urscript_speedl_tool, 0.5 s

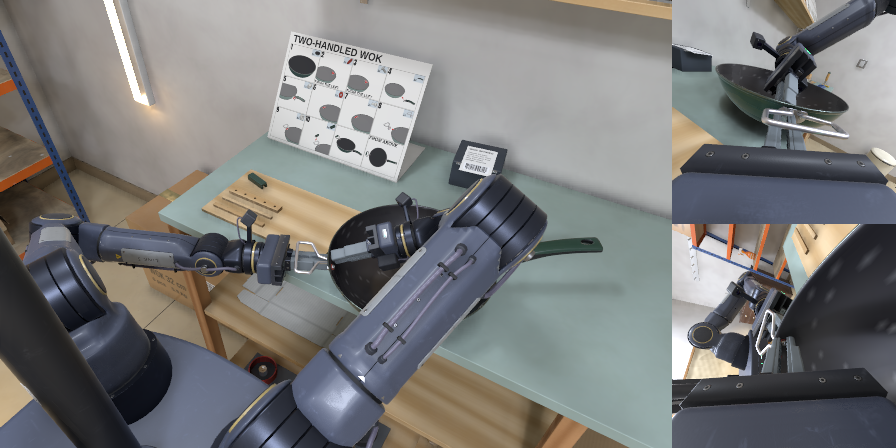R 8 663 639, -93 35 4, 34 85 40, 8. L -24 679 639, 100 1 -7, -7 -19 -98, 7. Base. Camera 746, 0 67 74, 100 0 0

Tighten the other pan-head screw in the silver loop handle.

speedl(in_tool([0.000, 0.000, 0.000, 0.00, 0.00, 0.88]), a=5) # right
rq_move(241) # right
speedl(in_tool([0.000, 0.000, 0.000, 0.00, 0.00, 0.00]), a=5) # left
rq_move(244) # left
set_base([0.000, 0.000, 0.000])
